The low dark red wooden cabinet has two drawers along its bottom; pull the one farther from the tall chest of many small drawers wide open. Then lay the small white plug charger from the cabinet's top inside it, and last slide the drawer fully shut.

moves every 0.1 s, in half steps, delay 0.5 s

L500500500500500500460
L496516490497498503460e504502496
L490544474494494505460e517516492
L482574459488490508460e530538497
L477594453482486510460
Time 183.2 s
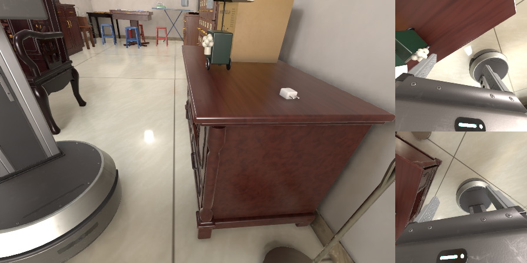C534 R455487322500600500437500422110e391403304 L498494420500600500437500422110e463410469

L470604455480480510462
L464608460478476509500
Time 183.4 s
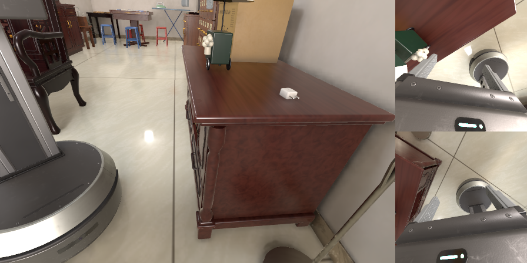C534 R455487322500600500437500422110e391404304 L498495419499600499437499422093e464410469

L461610465476472506500
L459608472474468504500
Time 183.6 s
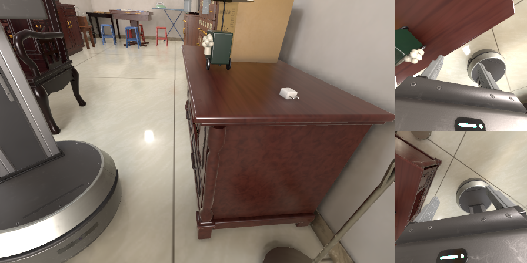C534 R455487322500600500437500422110e391404305 L496502415497600496440495420064e466413468

L459606481474466504500
L461602487474466501500
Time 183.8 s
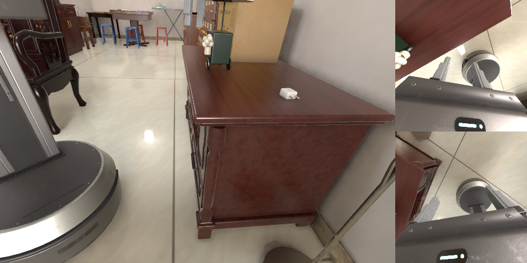C534 R455487322500600500437500422110e391403304 L494512411493599490445488417036e470420469

L464598492476464500500
L466590495476464500500
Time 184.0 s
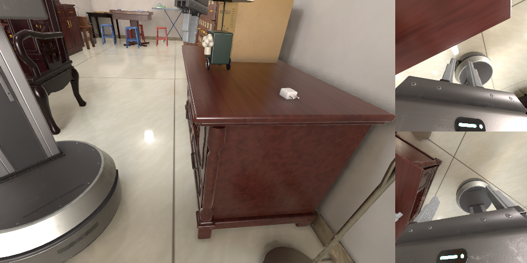C534 R455487322500600500437500422110e391403304 L490523407493598482453480414026e473428472

L470584500477462499500
L474582504477462499500
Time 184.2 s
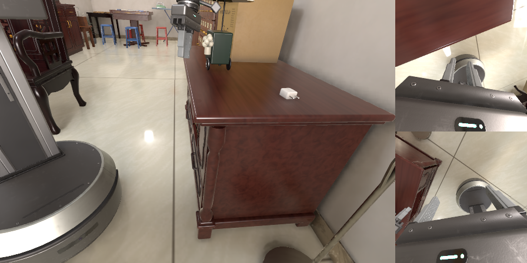C534 R455487322500600500437500422110e391403304 L486533405494596473464473411026e473439477

L477580507477462499500
L480578510479464497500
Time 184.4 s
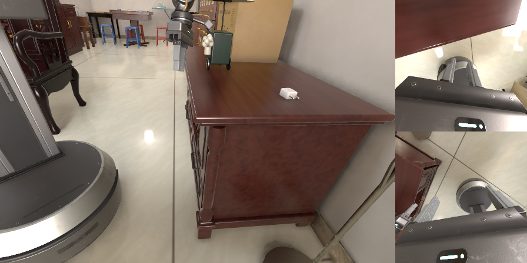C534 R455487322500600500437500422110e391403304 L482543404497594465474465410026e471449482

L482574513482464498500
L488570516482462498500
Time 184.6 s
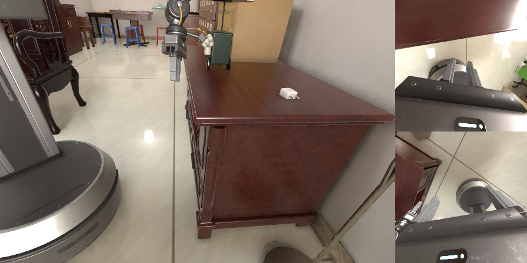C534 R455487322500600500437500422110e391403304 L480552404502591458486458410026e467459487

L490568519482462498500
L493566522480462496500
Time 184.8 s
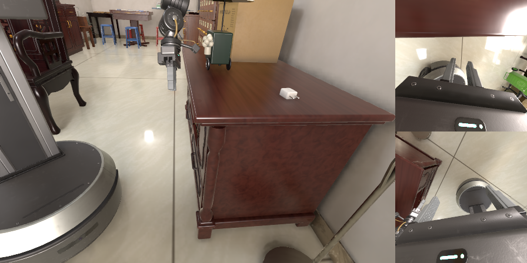C534 R455487322500600500437500422110e391403304 L477560405508587451497452413026e459471493

L495564524480462496500
L497564524480460496500
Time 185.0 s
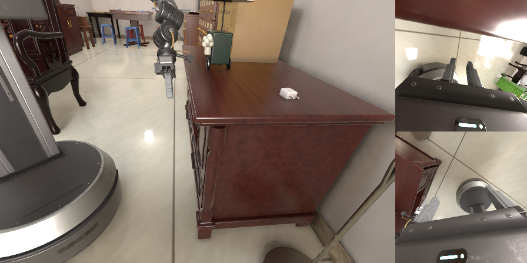C534 R455487322500600500437500422110e391403304 L476567406515584447507446416026e450483498

L501560526483462496500
L504558529483462496500
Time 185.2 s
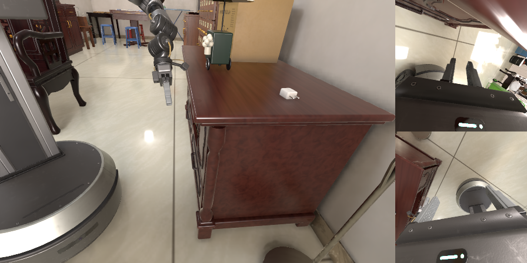C534 R455487322500600500437500422110e391403304 L475574408523580444518441421026e439493501

L507556532485462495500
L508556533485460495500
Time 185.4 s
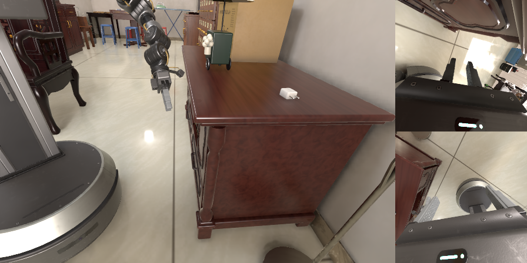C534 R455487322500600500437500422110e391403304 L474580410531576443527435429026e427501502

L511556533485460495500
L514554533485460495500
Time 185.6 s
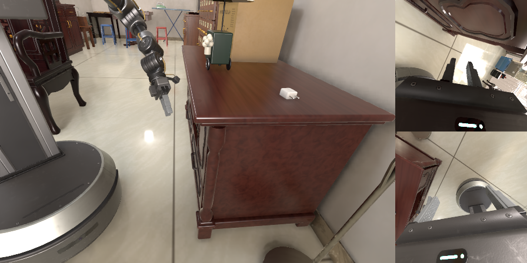C534 R455487322500600500437500422110e391403304 L474587413539572443535431437026e416509501

L517554533485462495500
L518552538485462495500
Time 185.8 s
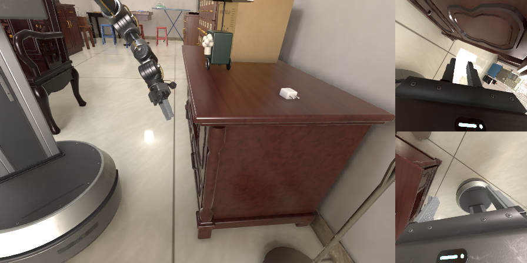C534 R455487322500600500437500422110e391403304 L475592416547568444542427446026e407515498

L518550538486460494500
L518550541486460494500
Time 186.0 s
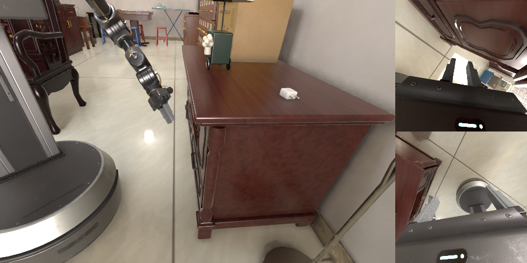C534 R455487322500600500437500422110e391403304 L476598419556565448547424456026e399521494

L518548538486460491500
L516548539488460492500
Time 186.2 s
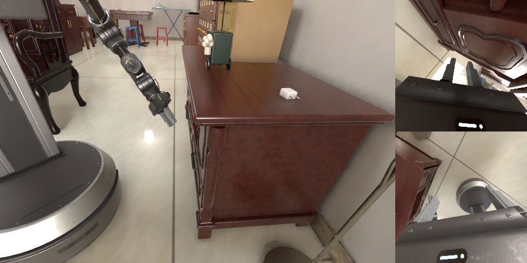C534 R455487322500600500437500422110e391403304 L477603422563561452551421466026e393526489

L511544533490464492500
L508534527492470494500
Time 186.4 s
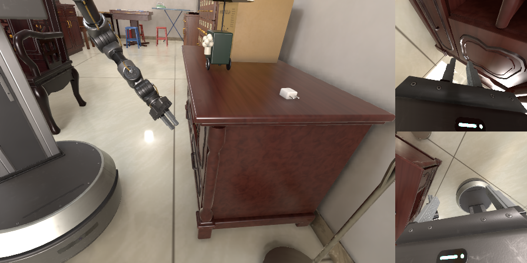C534 R455487322500600500437500422110e391403304 L479608426570557458553418477026e388530484

L503522516496480496500
hold
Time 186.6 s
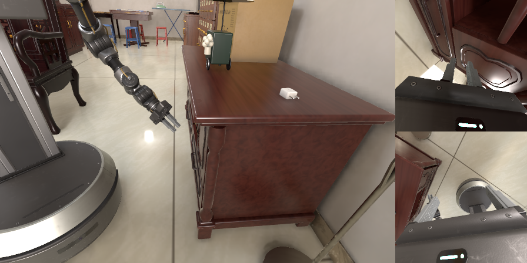C534 R455487322500600500437500422110e391403304 L481613430577553465553416489026e385535477

L500502503
L501500501500500500500
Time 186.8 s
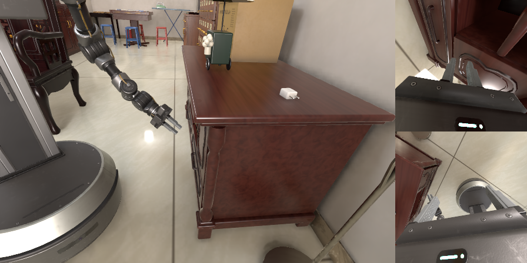C534 R455487322500600500437500422110e391403304 L482618434582550474552414499026e383540471

hold
L500500500
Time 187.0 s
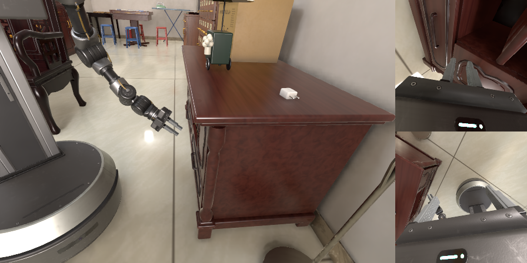C534 R455487322500600500437500422110e391403304 L483620435585548479550414504026e382542466

R499508499e500508500 L500508500e503506506
R499522499e500522500 L500522500e503520506
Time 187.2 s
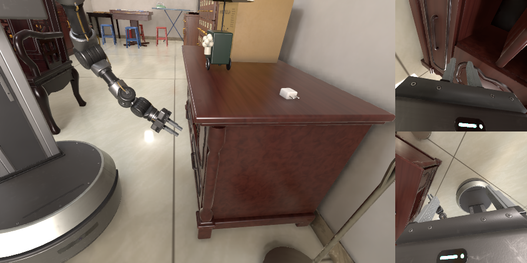C534 R455487322500600500437500422110e391403304 L483621436585548480550413505026e382542465

R500538500e500538500 L500538500e503536503
R500550500e501546499 L500550500e501546499
R500556500e503552497 L500556500e503550494
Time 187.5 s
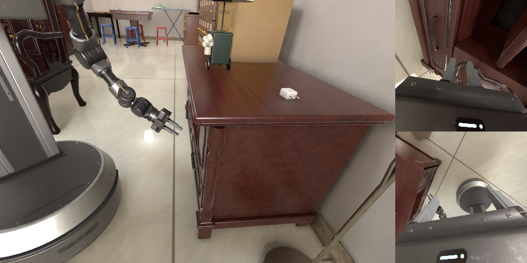C534 R455487322500600500437500422110e391403304 L483621436585548480550413505026e382542465

R500552500e503550497 L500552500e502550496
R500548500e501548499 L499548499e500546497
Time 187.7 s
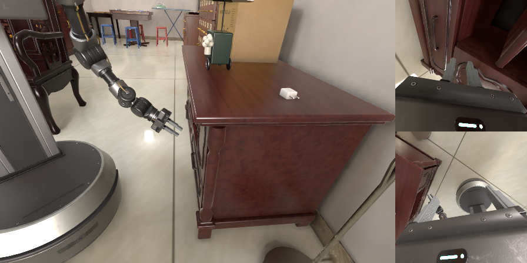C534 R455488322500600500437500422110e391405304 L483622436585548480550413505026e382544466

R500546500e500546500 L500546500e500546500
R500544500e500544500 L500544500e500546500
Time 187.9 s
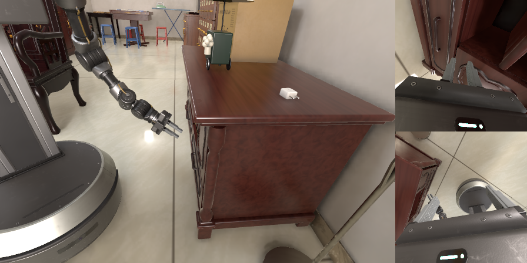C534 R455492322500600500437500422110e392410304 L483626436585548480550414505026e382548466

R500544500e499544501 L500542500e499544501
R500544500e500544500 L500542500e499544501
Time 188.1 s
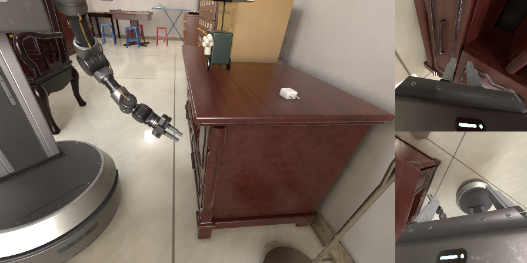C534 R455498322500600500437500422110e392415304 L483632436585548480550414505026e383553465

R497544500e500544500 L500542500e499544501
R499544499e499544499 L500544500e500544500
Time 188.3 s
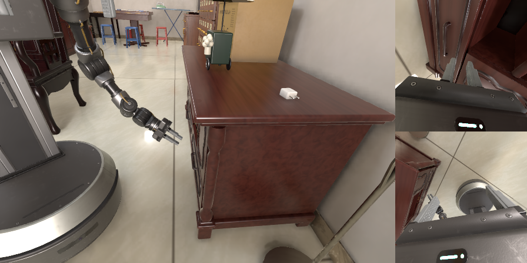C534 R455502322500600500437500422110e392420304 L483637436585548480550413505026e383558465

R500542500e499544501 L500542500e500544503
R500532500e496540504 L500534500e495542507
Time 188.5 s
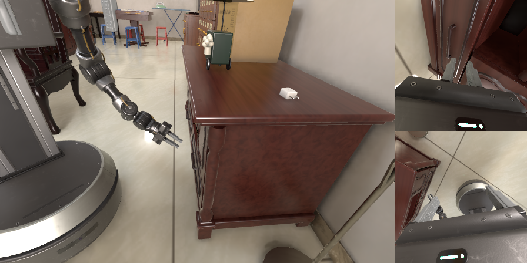C534 R455507322500600500437500422110e392424304 L483641436585548480550413505026e383562465

R500518500e496526504 L500520500e495528507
hold
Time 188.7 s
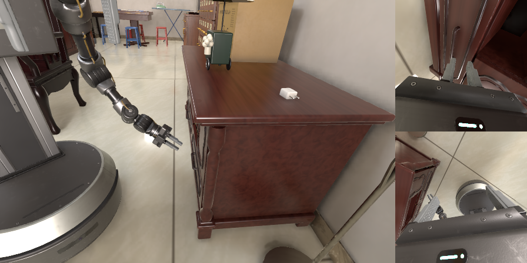C534 R455511322500600500437500422110e392428304 L483645436585548480550413505026e383567465

hold
hold
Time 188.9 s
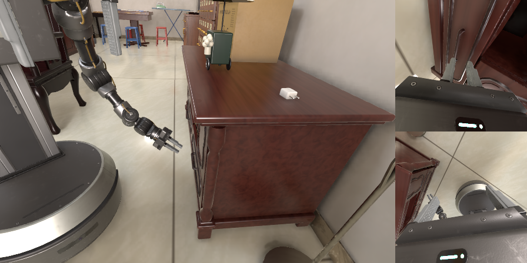C534 R455516321500600500437500422110e392433304 L483650436585548480550414505026e383571465

hold
hold
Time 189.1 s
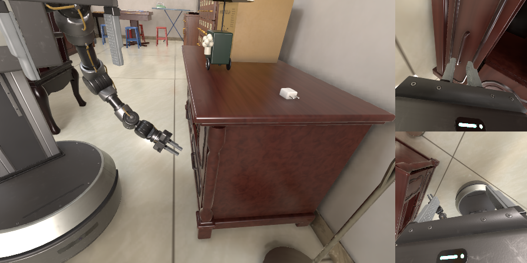C534 R455519322500600500437500422110e391436304 L483653436585548480550413505026e382575466

L511506503494506500500
L525512507490514498500
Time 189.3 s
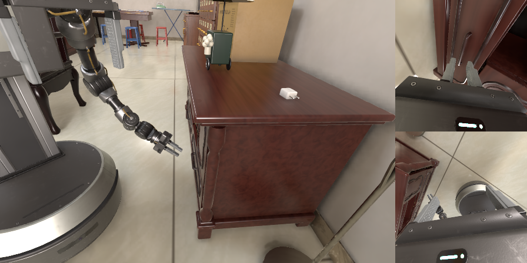C534 R455519321500600500437500422110e391436305 L483653436585548480550413505026e382575466

L541520509487522498500
L546524510485528498500
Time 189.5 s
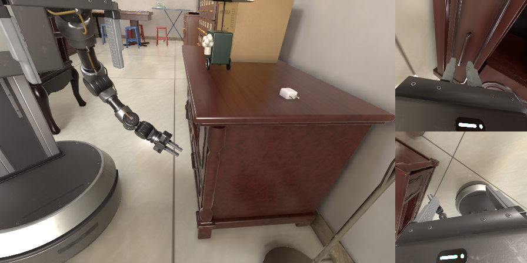C534 R455519321500600500437500422110e391436304 L483653436585548480550413505026e382575466

L549524510486528499500
L546524510486524499500
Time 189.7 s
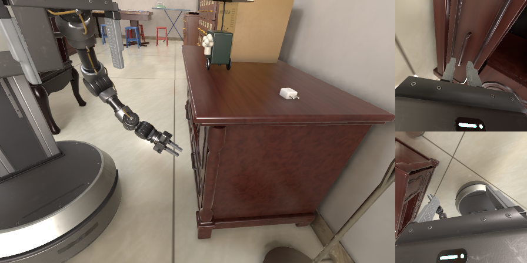C534 R455519322500600500437500422110e391436305 L483653436585548480550413505026e383575466

L541522506489518499500
L532518503492514500500
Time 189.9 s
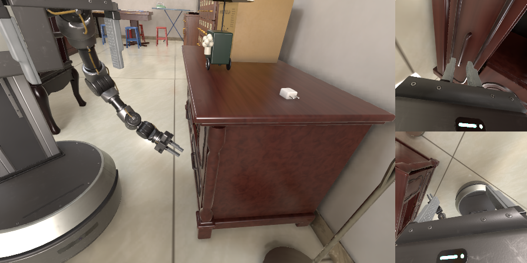C534 R455519322500600500437500422110e391436305 L486655437584546473549413505026e389575468

L524514500496510501500
L517508501496508501500
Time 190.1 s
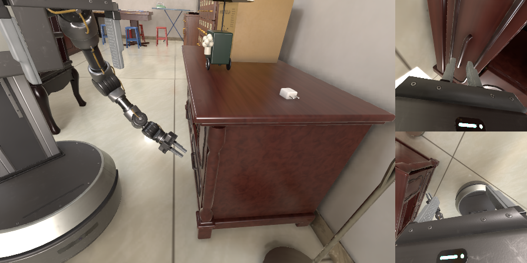C534 R455519322500600500437500422110e391436305 L491657438582544462549413505026e398575469

L508506500
hold
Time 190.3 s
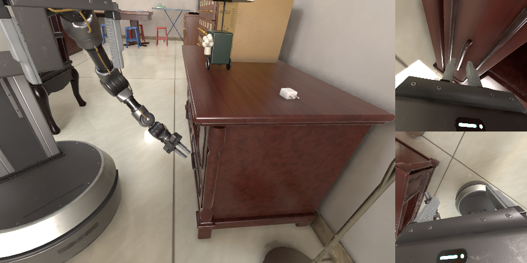C534 R455519322500600500437500422110e391436304 L495660438579541454549413506026e407575468

hold
hold
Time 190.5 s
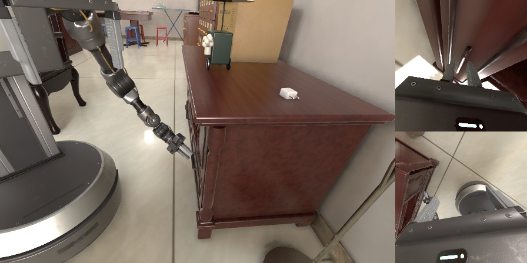C534 R455519322500600500437500422110e391436305 L498661439577540450549413506026e413576466

L507504502501498501474
hold
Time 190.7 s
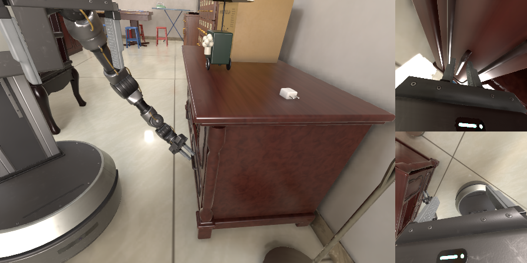C534 R455519321500600500437500422110e391436305 L499662439575539447549413506026e415575465

hold
hold
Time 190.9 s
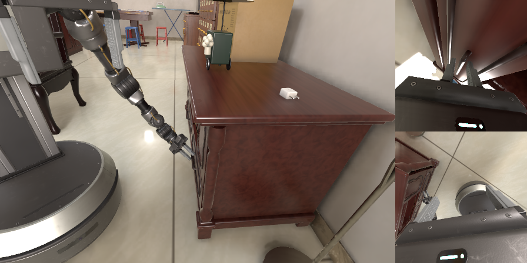C534 R454519322500600500437500422110e391436305 L499662439575539447549413506026e415576465

L501500499
hold
L496500498
L487500498500500503500
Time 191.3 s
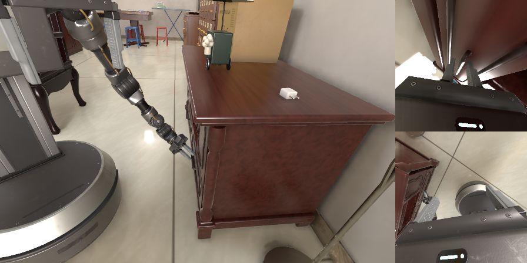C534 R454519321500600500437500422110e391436304 L499662439575539447549413506015e416576465

L466500495501500504500
L444500494501500507500
